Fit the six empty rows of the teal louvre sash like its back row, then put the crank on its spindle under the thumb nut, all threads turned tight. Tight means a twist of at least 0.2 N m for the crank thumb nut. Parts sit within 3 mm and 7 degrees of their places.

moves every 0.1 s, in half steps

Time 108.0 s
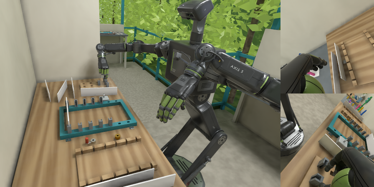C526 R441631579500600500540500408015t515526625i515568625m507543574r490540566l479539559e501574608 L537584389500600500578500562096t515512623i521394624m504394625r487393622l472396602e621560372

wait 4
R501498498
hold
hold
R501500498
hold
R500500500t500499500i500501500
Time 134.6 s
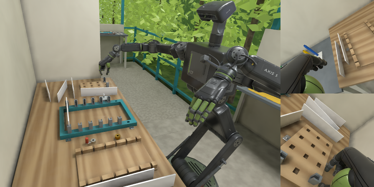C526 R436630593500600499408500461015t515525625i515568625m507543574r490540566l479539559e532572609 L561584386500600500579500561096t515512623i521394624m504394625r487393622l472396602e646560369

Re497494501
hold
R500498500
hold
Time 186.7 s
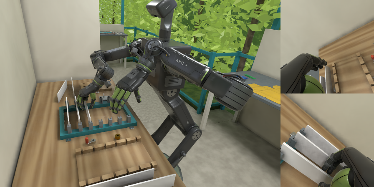C526 R438630462494600496410492457023t515527625i523566625m506566626r490540565l478540558e435586548 L495584397500600500579500562096t515512623i521394624m504394625r487393622l472396602e580560381

R499470502
R497458505e492474502
R489454517500502500500
R476456532500504500500
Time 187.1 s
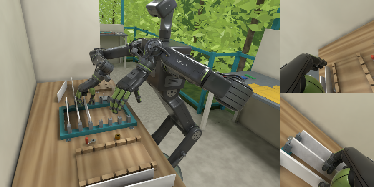C526 R437622463493600496410492458023t515527625i523566625m506566626r490540566l479539559e434581549 L495584397500600500579500562096t515512623i521394624m504394625r487393622l472396602e580560381

R459464550500506500500
R445478564499506497500
R435488575499508497500e501486580
R431496581501510498500e505482585
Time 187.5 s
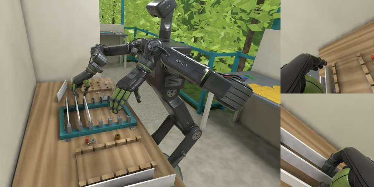C526 R426617476494600496408493463023t515527625i523566625m506566626r490540566l479539559e433578564 L495584397500600500579500562096t515512623i521394624m504394625r487393622l472396602e580560381

R430498583501510498500
R430500583502508497500
R430500583501508498500
R430498583501510498500
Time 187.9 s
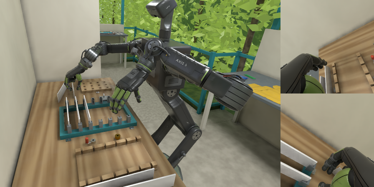C526 R410617494496600498405495469023t515527625i523566625m506566626r490540566l479539559e436576581 L495584397500600500579500562096t515512623i521394624m504394625r487393622l472396602e580560381

R428498582501510498500
R429498580501510498500e520484552
R430500583501510498500
R430498583500508500500
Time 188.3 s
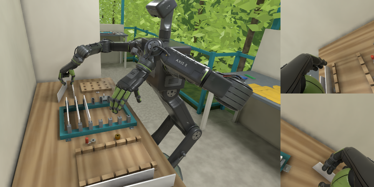C526 R393617512498600499403498476023t515527625i523566625m506566626r490540566l479539559e441573593 L495584397500600500579500562096t515512623i521394624m504394625r487393622l472396602e580560381

R431500581501508498500
R433502578501510498500
R443514567500508500500
R454528554500506500500
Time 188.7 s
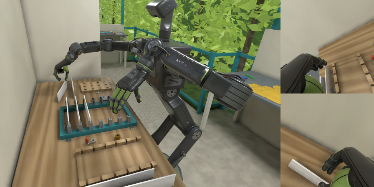C526 R379618528499600500402499482023t515527625i523566625m506566626r490540566l479539559e445573599 L495584397500600500579500562096t515512623i521394624m504394625r487393622l472396602e580560381

R471540536
R485544519500502500500e502506501
R494536508
R499522502
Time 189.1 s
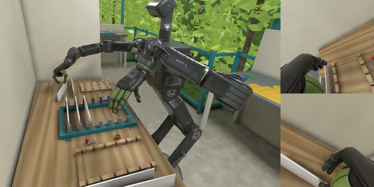C526 R374627533500600500401500484023t515527625i523566625m506566626r490540566l479539559e445574600 L495584398500600500579500562096t515512623i521394624m504394625r487393622l472396602e580560381

R503512499
hold
R500498500
hold
R500500500
R501506503
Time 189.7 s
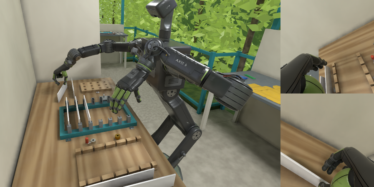C526 R374629533500600500401500484023t515527625i523566625m506566626r490540566l479539559e445575600 L495584397500600500579500562096t515512623i521394624m504394625r487393622l472396602e580560381

R499516504
R498528503
R499534502
R499530502
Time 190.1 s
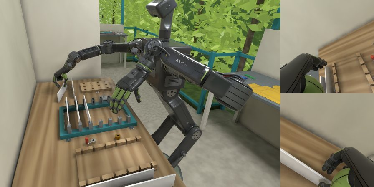C526 R373634533500600500401500484023t515527625i523566625m506566626r490540566l479539559e445577599 L495584398500600500579500562096t515512623i521394624m504394625r487393622l472396602e580560381

R502522501
R502512501
hold
hold
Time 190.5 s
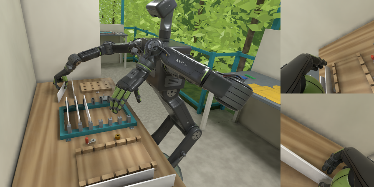C526 R373638534500600500401500484023t515527625i523566625m506566626r490540566l479539559e445578599 L495584397500600500579500562096t515512623i521394624m504394625r487393622l472396602e580560381

hold
Rt500506500i500495500m500494500
hold
Rt500506500i500495500m500494500
Rt500505500i500495500m500494500
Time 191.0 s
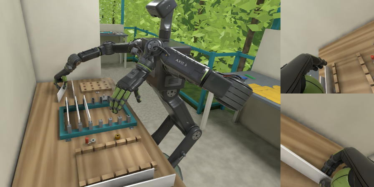C526 R373638534500600500401500484012t515533625i523561625m506560626r490540566l479539559e445578599 L495584397500600500579500562096t515512623i521394624m504394625r487393622l472396602e580560381

Rt500505500i500495500m500494500
Rt500505500i500495500m500494500
Rt500505500i500495500m500494500
Rt500502500i500495500m500499500
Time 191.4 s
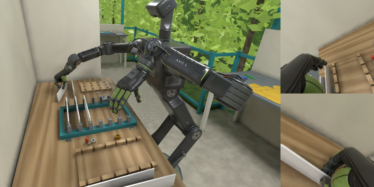C526 R373637533500600500401500484002t515537625i524555626m506554627r490540566l479539559e445578599 L495584397500600500579500562096t515512623i521394624m504394625r487393622l472396602e580560381

Rt500503499i500497500m500498499
Rt501509497i499498499m500496497r500500499
Rt501514495i499496497m499493496r500500497l500500498
Rt502517494i499494497m499492496
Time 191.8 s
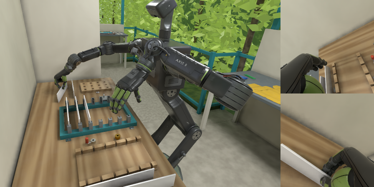C526 R373638534500600500401500484001t515538625i523554625m506554626r490540564l479539558e445578599 L495584397500600500579500562096t515512623i521394624m504394625r487393622l472396602e580560381

R503496499r500500497l501500497
R503488499t502515495r500500497
R500472500l501501498
R500454500m499491496r500500497l500500498
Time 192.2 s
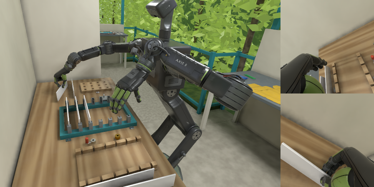C526 R373634533500600500401500484000t515539625i524554625m506554626r491540561l479540555e445577599 L495584398500600500579500562096t515512623i521394624m504394625r487393622l472396602e580560381

R502434501
R503416499i498493497r499500497l500500498
R510412492
R519420482501498498500e496470499
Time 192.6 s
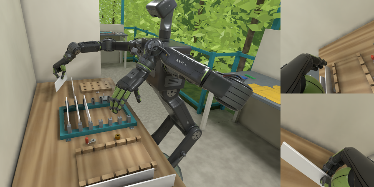C526 R375617532499600500401499484000t515539625i524554625m506553626r490540558l479540553e445573600 L495584398500600500579500562096t515512623i521394624m504394625r487393622l472396602e580560381

R537440467501496498500m500492496r500501498l500501498e495476497
R554462452500494500500e494486494
R567480439500494500500
R577492432501494498500
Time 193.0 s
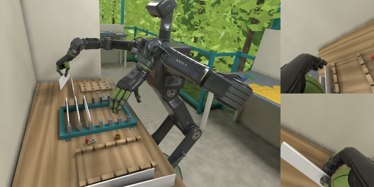C526 R387609521499600500402499480000t515539625i524554625m506553626r490541557l478540551e444569599 L495584398500600500579500562096t515512623i521394624m504394625r487393622l472396602e580560381

R584496426499492497500t501515494r500502499l500501499
R584500426499492497500
R584500426501492498500e477500456
R584500426501492498500
